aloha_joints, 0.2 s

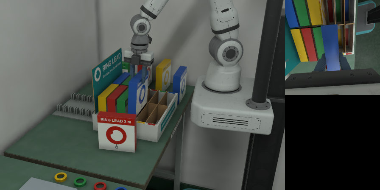R joints -20 9 136 -2 33 118, 395 115 227, 4 -1 -100, -99 12 -4, 35. Torso joints 579. Base. Camera 98 1380 772, 19 -88 -43, -98 -22 1
[-0.343, 0.164, 2.366, -0.037, 0.574, 2.060, 0.32, 0.579, 0.000, 0.000, 0.000]

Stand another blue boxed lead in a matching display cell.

[-0.340, 0.209, 2.382, -0.042, 0.514, 2.071, 0.28, 0.579, 0.000, 0.000, 0.000]
